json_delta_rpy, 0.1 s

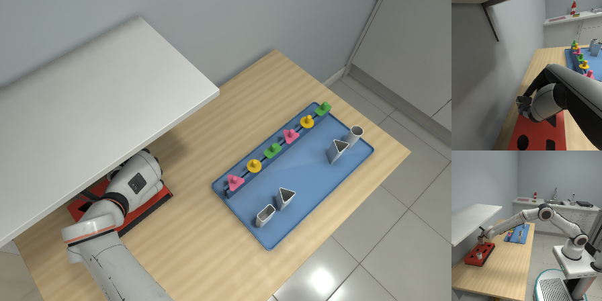R 881 -244 140, 68 -19 -71, -29 -96 -2, 9, tips 21 43 177, 22 84 179, 9 62 97, -14 58 86, -31 57 78. Base. Camera 464 -120 839, 26 -37 -89, -84 -55 -2

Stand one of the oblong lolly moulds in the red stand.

{"arm": {"position": {"x": 0.3, "y": 0.3, "z": -2.4}, "grip": 0.00}}
